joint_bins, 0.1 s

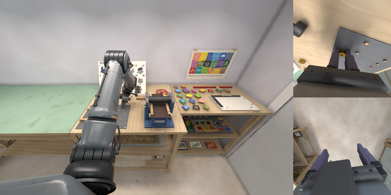R joints -18 139 35 110 -79 45 138, 420 -330 260, 0 0 -100, 0 -100 0, 94. L joints -16 127 -70 86 -27 41 -94, 41 780 16, -36 -1 -93, 3 -100 0, 22. Torso joints 558. Base. Head 83 36. Camera 171 87 602, 10 80 -59, 99 -12 0

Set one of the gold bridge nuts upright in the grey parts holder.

128 128 128 128 128 128 128 255 128 128 128 128 128 128 128 115 128 128 128 128 128 128
